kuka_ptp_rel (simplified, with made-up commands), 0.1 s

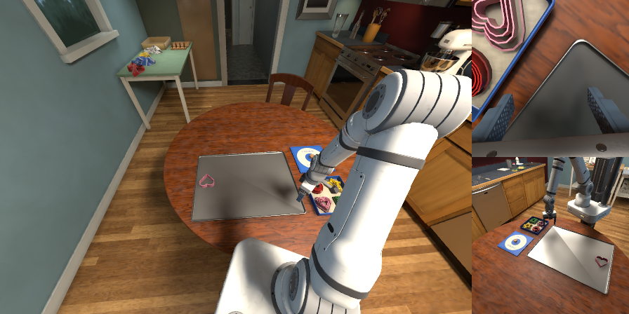R joints 2 31 129 -2 20 -65, 460 -15 825, 0 -1 -100, -91 42 0, 82. Torso joints 488. Base. Camera -2 176 1517, 62 22 -75, 33 -94 0

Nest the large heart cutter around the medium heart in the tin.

PTP_REL {A1 -3.35, A2 -0.07, A3 0.26, A4 0.02, A5 -0.16, A6 3.33}
